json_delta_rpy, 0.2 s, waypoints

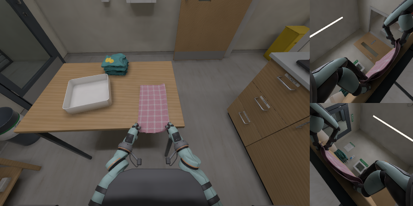R 386 -63 834, 72 26 -64, 60 22 77, 0, tips 13 26 103, 17 37 104, 4 36 104. L 381 84 833, 73 -22 -64, -62 18 -77, 5, tips 13 -20 104, 17 -37 104, 4 -37 105. Base. Head 0 48. Camera 113 0 1401, 60 0 -80, 0 -100 0

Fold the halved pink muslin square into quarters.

{"right": {"position": {"x": 0.5, "y": 0.6, "z": -0.7}, "thumb": {"thumb_x": 3.8, "thumb_y": 31.8, "thumb_z": -15.9}, "index": {"index_x": -2.3, "index_y": -19.9, "index_z": -12.5}, "middle": {"middle_x": 1.3, "middle_y": -9.1, "middle_z": -6.0}}, "left": {"position": {"x": 0.9, "y": -0.2, "z": 0.0}, "grip": 0.00, "thumb": {"thumb_x": 3.6, "thumb_y": -34.7, "thumb_z": -14.1}, "index": {"index_x": -2.2, "index_y": 17.8, "index_z": -10.9}, "middle": {"middle_x": 1.1, "middle_y": 10.5, "middle_z": -6.0}}, "base": {"forward": 0.0, "left": -0.1, "turn_left": 0.0}}
